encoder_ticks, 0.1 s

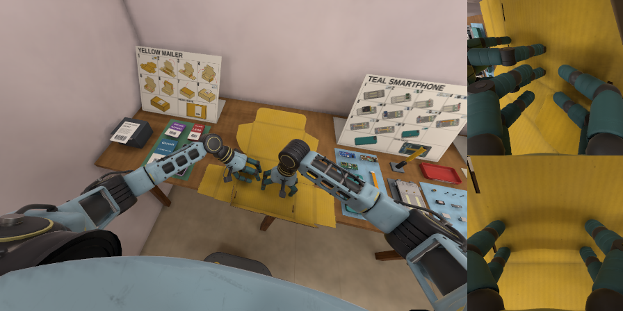R joints 44 28 -68 95 51 -89 -29, 437 -88 13, 0 0 -100, 4 100 0, 89, tips 18 -53 131, 19 53 131, -19 52 131, -19 -53 131. L joints 30 28 -50 87 81 -61 -64, 453 9 37, -3 -74 -68, 3 67 -74, 28, tips 18 22 131, 19 -22 131, -19 -21 131, -19 18 130. Torso joints 742. Base. Head 12 55. Camera 128 24 629, 56 11 -82, 21 -98 1
2553,2371,1270,3127,2625,1033,1718,89,18,-53,131,19,53,131,-19,52,131,-19,-53,131,2392,2372,1477,3037,2975,1350,1324,28,18,22,131,19,-22,131,-19,-21,131,-19,18,130,742,0,0,2048,2184,2673

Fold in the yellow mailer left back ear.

2544,2372,1263,3117,2617,1052,1710,93,18,-55,131,19,55,131,-19,52,131,-19,-52,131,2436,2408,1431,3150,2864,1283,1495,32,18,24,131,19,-25,131,-19,-24,131,-19,26,130,741,0,0,2048,2184,2673
